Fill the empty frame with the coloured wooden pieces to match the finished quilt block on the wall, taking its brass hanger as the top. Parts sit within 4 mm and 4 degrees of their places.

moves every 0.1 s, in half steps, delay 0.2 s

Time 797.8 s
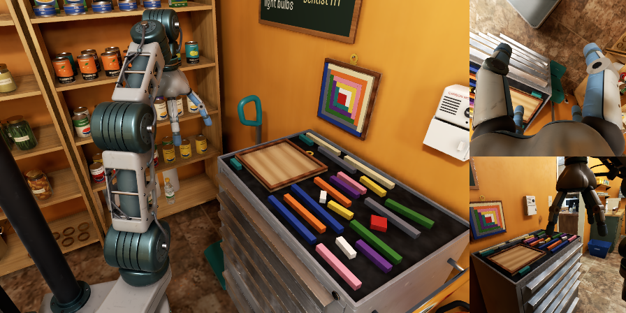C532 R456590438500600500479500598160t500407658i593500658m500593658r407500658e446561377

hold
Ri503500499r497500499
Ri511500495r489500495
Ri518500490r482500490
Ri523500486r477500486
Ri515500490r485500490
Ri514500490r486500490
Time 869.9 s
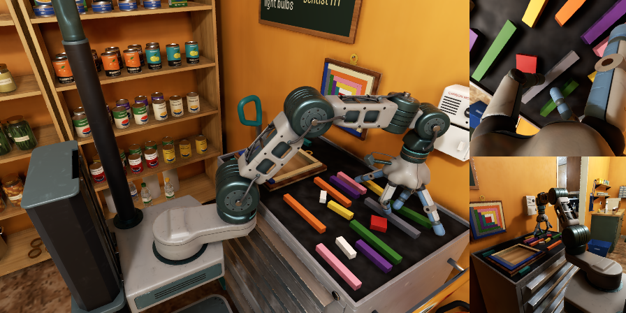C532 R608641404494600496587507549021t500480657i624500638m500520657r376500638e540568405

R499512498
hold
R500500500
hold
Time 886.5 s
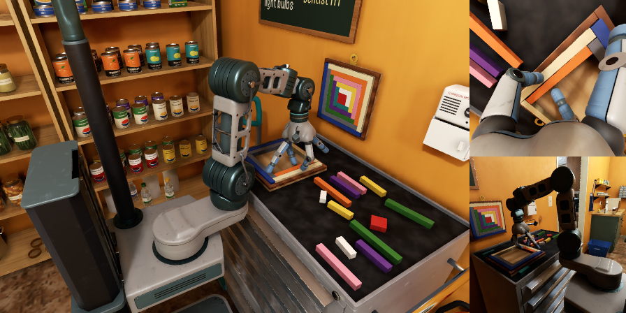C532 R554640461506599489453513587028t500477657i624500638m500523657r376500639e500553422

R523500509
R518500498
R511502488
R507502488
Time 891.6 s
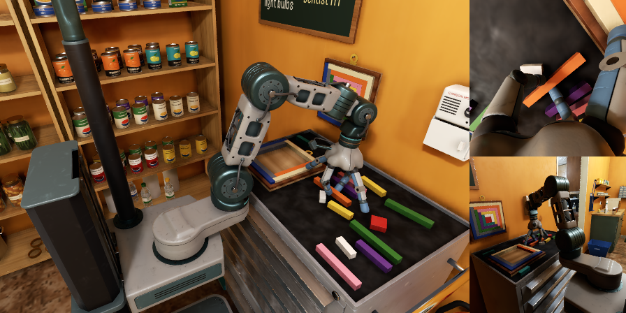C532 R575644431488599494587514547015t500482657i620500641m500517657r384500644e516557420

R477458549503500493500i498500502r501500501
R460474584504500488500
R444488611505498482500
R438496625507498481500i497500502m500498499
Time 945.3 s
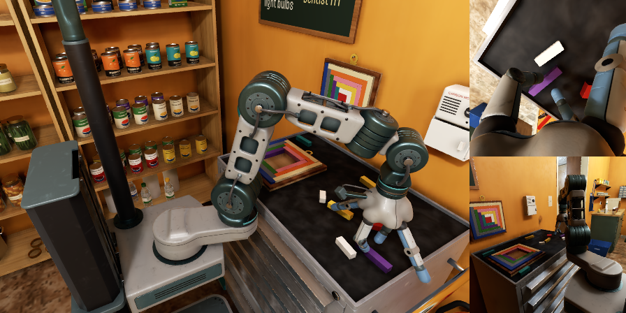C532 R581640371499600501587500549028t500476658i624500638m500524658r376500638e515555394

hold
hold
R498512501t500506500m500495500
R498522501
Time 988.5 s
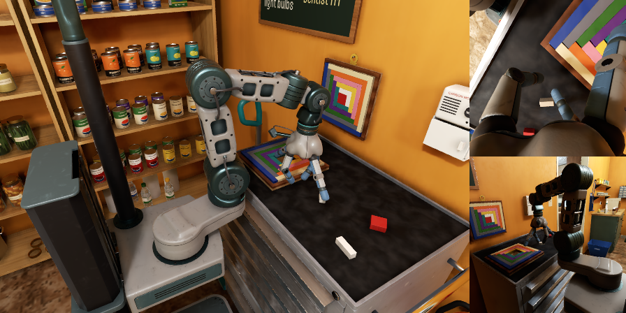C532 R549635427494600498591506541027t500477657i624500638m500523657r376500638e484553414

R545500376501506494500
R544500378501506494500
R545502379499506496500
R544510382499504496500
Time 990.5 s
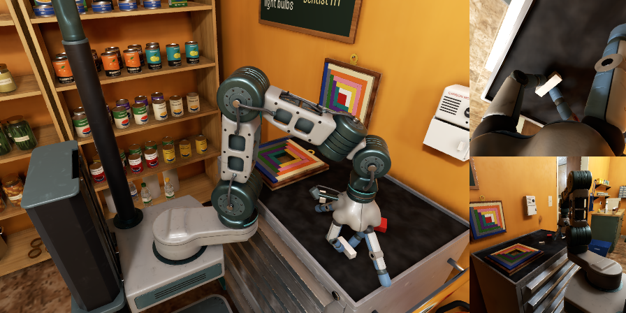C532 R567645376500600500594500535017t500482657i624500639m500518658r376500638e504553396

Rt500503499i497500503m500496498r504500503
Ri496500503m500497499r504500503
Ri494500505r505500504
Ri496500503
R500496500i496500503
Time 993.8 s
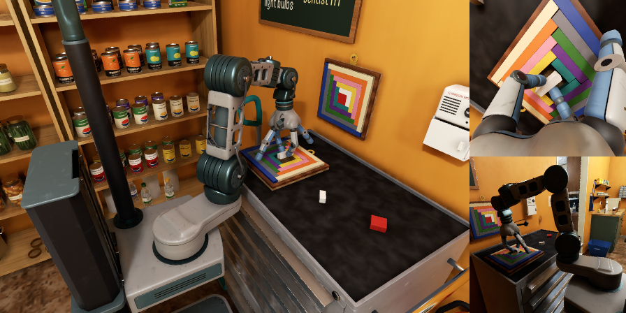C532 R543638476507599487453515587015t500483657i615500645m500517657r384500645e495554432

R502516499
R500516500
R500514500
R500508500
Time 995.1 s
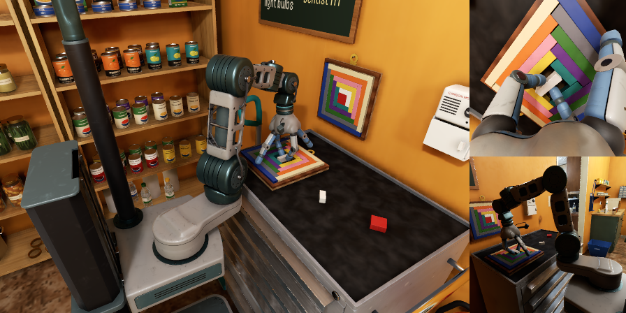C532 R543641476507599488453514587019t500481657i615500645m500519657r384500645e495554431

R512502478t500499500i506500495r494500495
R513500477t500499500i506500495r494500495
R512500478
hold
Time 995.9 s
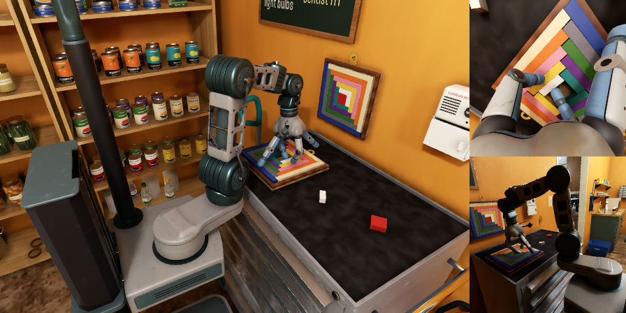C532 R546641471507599488453514587024t500479657i622500640m500522658r378500640e496553428

R498496504
R501484494501494502500t500498500m500501500
R509474477503484501500
R527476436505464504500i501500499r499500499
R544484399507444507500
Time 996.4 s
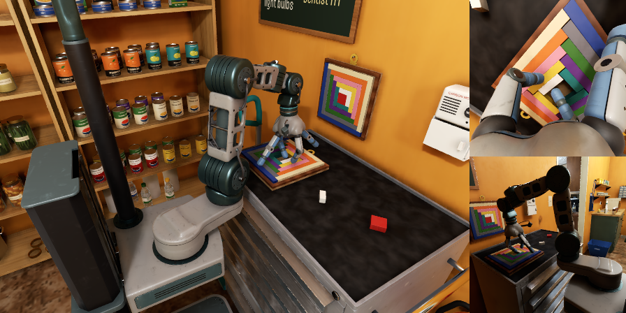C532 R546638470507599489450513586027t500477657i622500640m500523657r378500640e495553426

R554492375508432509500i501500499r499500499
R555498373507428510500i501500499r499500499
R553508377504432509500
R551518385504440509500
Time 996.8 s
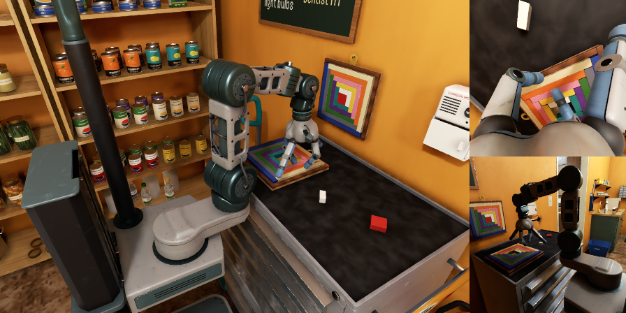C532 R555635448505600497419506558028t500477657i623500639m500524657r377500639e496553408

R538524413503460505500
R524526446501482502500
R509516477498494501500
R504506495
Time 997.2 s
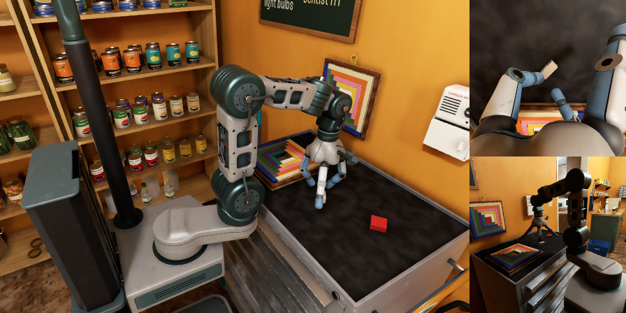C532 R564639428500600500404500526028t500477657i624500639m500524657r376500639e500553400

hold
hold
R500510500t500504500m500495500
R500522500
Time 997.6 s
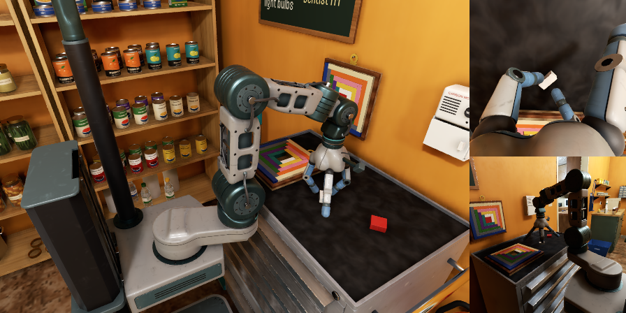C532 R565641425500600500403500523028t500477657i624500639m500524657r376500638e502553399

R500522500t500504500m500495500
R499516503t500505500m500495500
R500508500501500497500t500501500m500499500
R500502500t500502499i499500501m500496498r501500501
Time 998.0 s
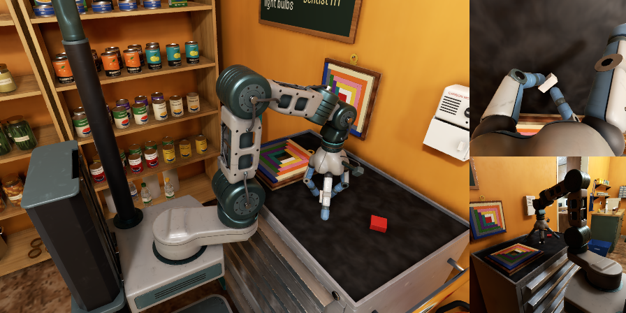C532 R565645426500600500403500524019t500481657i624500639m500519658r376500638e504553400

Ri497500502r503500502
Rt500503499i497500503r503500503
Ri496500503m500497499r504500503
Ri494500504r506500505
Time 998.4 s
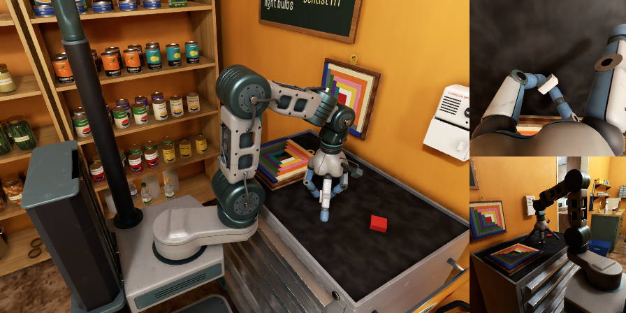C532 R565645426501600500403501524015t500483657i622500640m500517657r378500640e503553400

Ri496500503r504500503
Ri497500503r504500503
R500496500
R500480500
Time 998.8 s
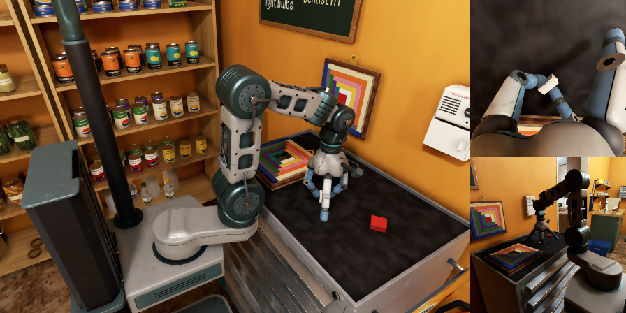C532 R565645426501600500403501524015t500483657i617500644m500517657r383500644e503553400

R498464501500502500500i501500499
R494460509501514502500i503500497
R492464520501530502500
R487476538501552504500
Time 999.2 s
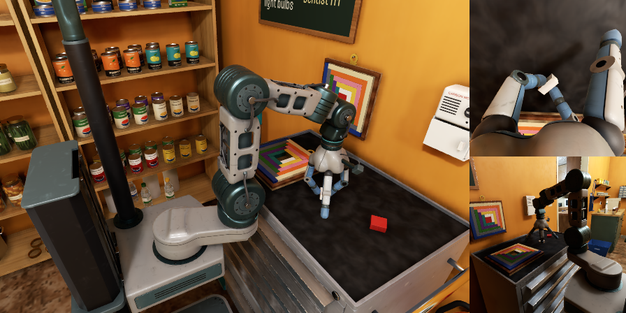C532 R565640426501600500403501525015t500483657i616500645m500517657r385500645e501553399

R479486552502572506500
R474494558503582505500
R474498558502584503500
R474500558505584504500
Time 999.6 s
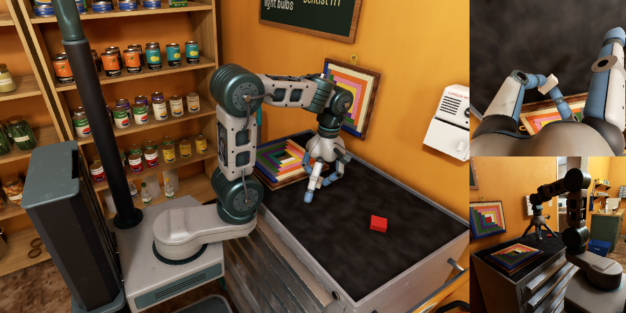C532 R562636435498600502422498563015t500483657i619500643m500517657r385500645e499553405

R475500560507586503500e478500536
R472500559507586503500
R470500560506586501500
R474500558506586501500
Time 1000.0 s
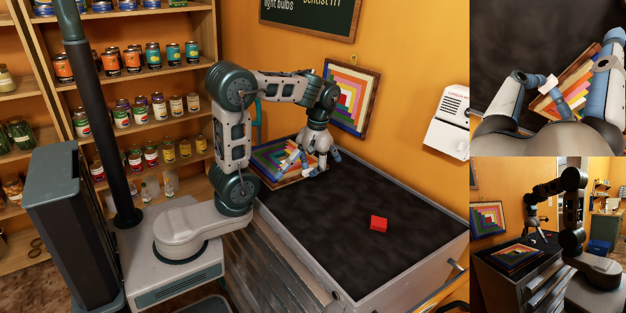C532 R557635446499600505467494594015t500483657i619500643m500517657r385500645e496553410

R474500558506584498500
R472500559506584498500
R469500561506584498500
R469502566505584497500
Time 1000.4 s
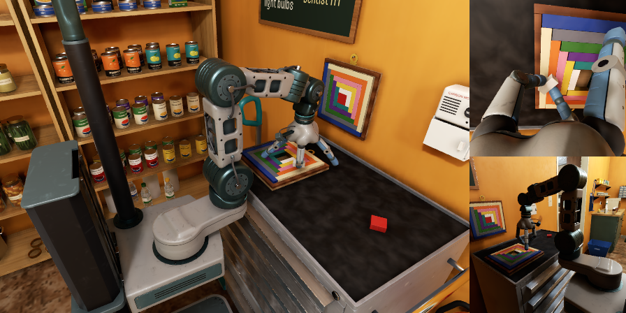C532 R551635459503600509529490595015t500483657i619500643m500517657r385500645e489553416

R470504568504578495500
R472506559503558498500
R479508545502536499500
R489506524502516499500
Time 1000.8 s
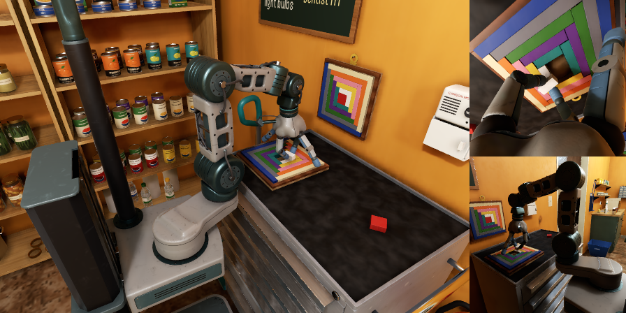C532 R544636474512599508581486557015t500483657i619500643m500517657r385500645e483553425

hold
hold
R502500499500500500500
hold
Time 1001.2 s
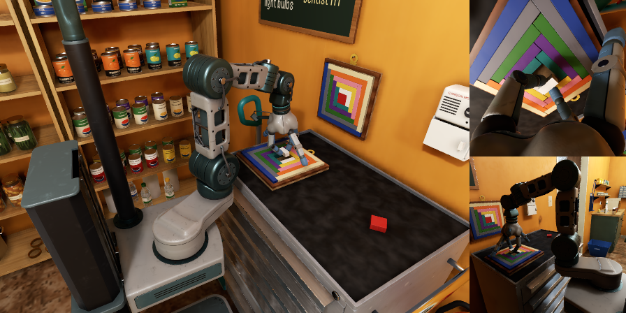C532 R542637479513599507587485547015t500483657i619500643m500517657r385500645e483553427

hold
R500506500498500501500
R500512500498502501500
R499516503
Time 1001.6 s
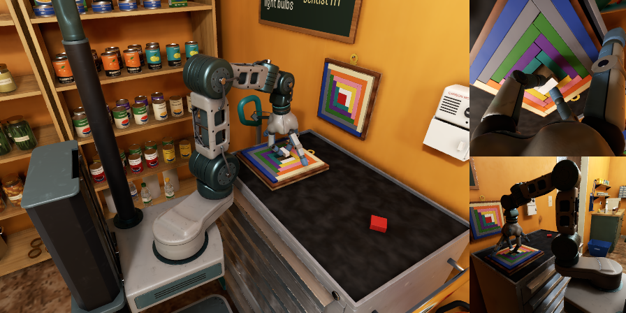C532 R542637479513599507587485547015t500483657i619500643m500517657r385500645e483553428

R500518500
R499516498
R500514500
R500508500
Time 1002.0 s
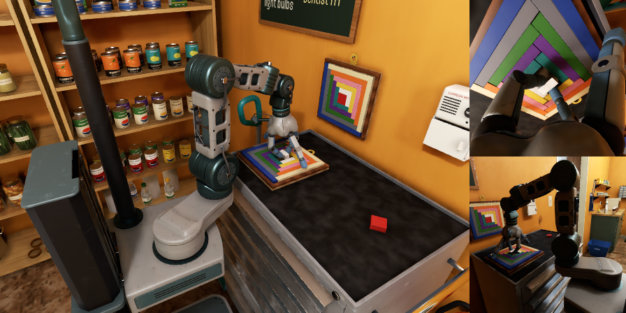C532 R542641479513599506587486546015t500483657i619500643m500517657r385500645e484553429

hold
hold
R500498500t500501499m500497499
R500496500t500501500m500499500
R500492500501500502500t500499500m500501500
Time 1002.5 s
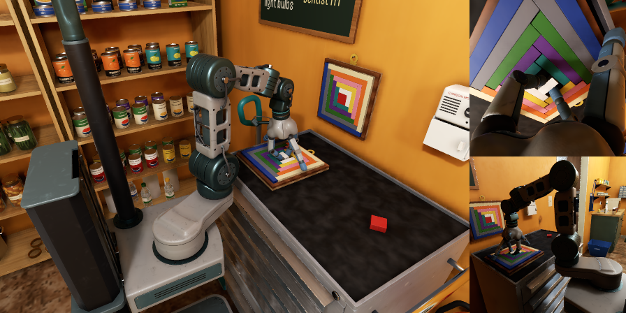C532 R542642479513599506587486546015t500483657i619500643m500517657r385500645e484553429

R500490500t500497500m500503500
R504492499t500497500m500503500
R509496503r499500500
R515500509t500498500i503500498m500502500r495500497
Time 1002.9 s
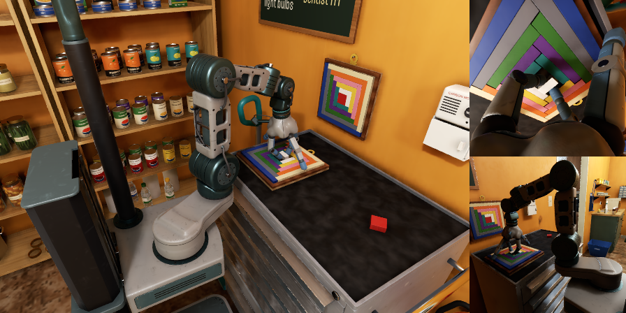C532 R542641479512599507588486546019t500481657i619500643m500519657r385500645e484553429

R522502512i504500497r494500495
R525502512r494500495
R522502512
R514500507500500500500
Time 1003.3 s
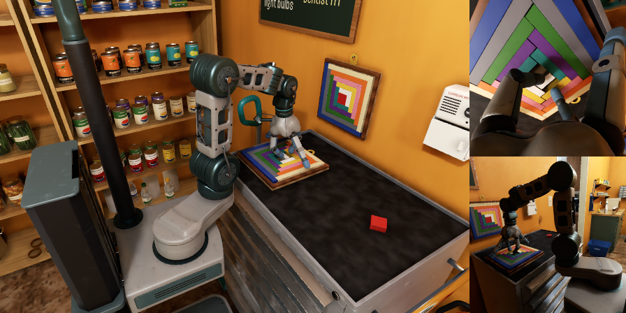C532 R546641481512599506588486546023t500479657i621500641m500521658r380500642e488553431

Ri501500499
hold
Rt500501500
Rt500494500m500506500
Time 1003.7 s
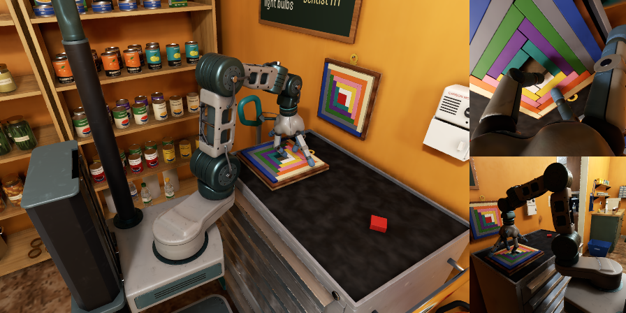C532 R548641482512599506588487547025t500478657i623500639m500521658r378500640e490553432

R496500498t500486500i501500499m500513500r499500499
R494496494t500484500
R498484489500498500500t500491500r499500499
R508474480498496501500t500499500r499500499
R531476449499488503500
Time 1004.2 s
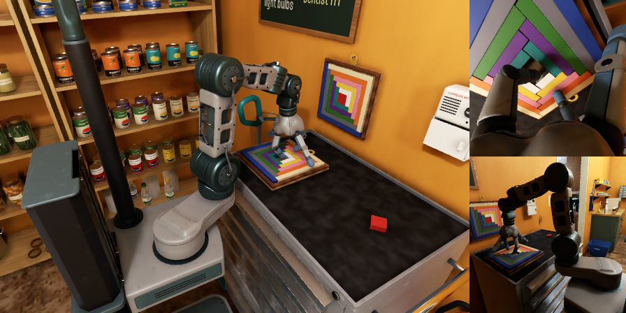C532 R547640481512599506587487547050t500464657i623500639m500532658r377500639e488553431

R549484418498480504500t500502500
R560492395498476504500
R563498392496476505500t500501500
R564500390496476505500
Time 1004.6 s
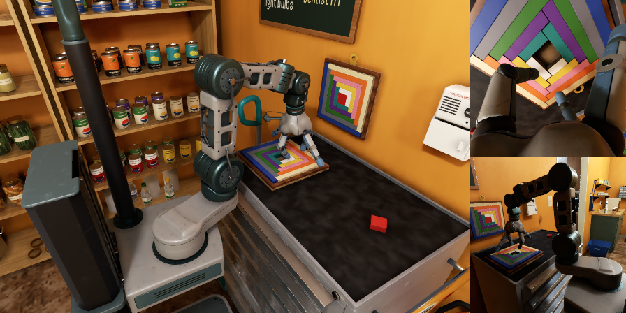C532 R555636469509599506582489556051t500465657i624500638m500534658r376500639e491553424

R566500389496474505500
R566500389497474502500
R565500392495476503500
R565500392495476503500
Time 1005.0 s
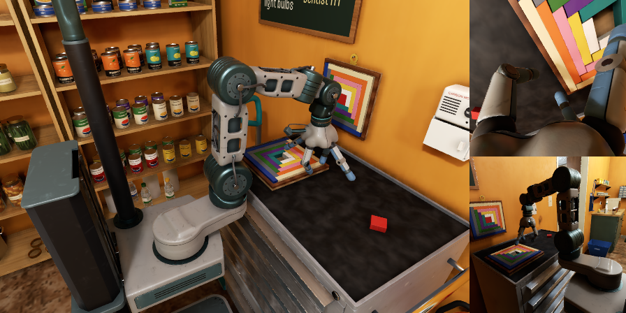C532 R568635445505600506570493571050t500466657i624500638m500534658r376500639e501553416

R564500390495474503500
R564500390496474501500
R563502392496476501500
R563510396494478502500
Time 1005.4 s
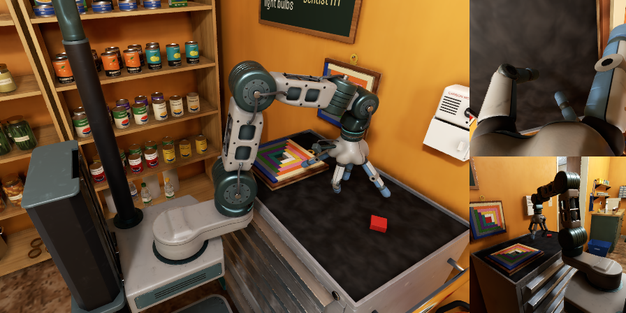C532 R582635421501600503556496583050t500466657i624500638m500534658r376500639e513554407

R559518404494482502500
R542526429497488499500
R525526457499494498500
R511514483
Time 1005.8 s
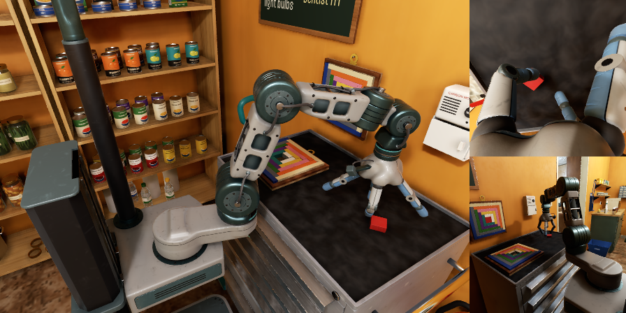C532 R594638400499600501543500590050t500466657i624500638m500534658r376500639e525558399

R502504496
hold
hold
R501512502t500505500m500495500
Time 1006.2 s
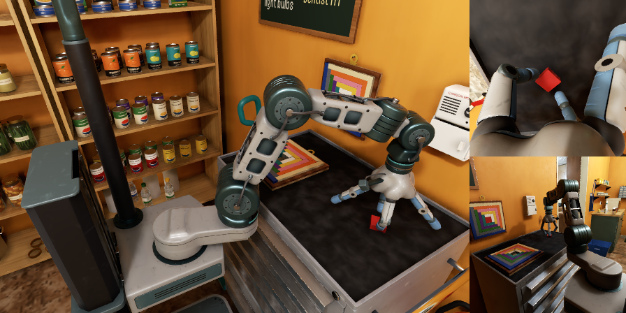C532 R596641396500600500541500591050t500466657i624500638m500534658r376500639e526558398

R501522502
R501522502t500505500m500495500
R498516501t500505500m500495500
R498508501t500502499i499500501m500496498r501500500
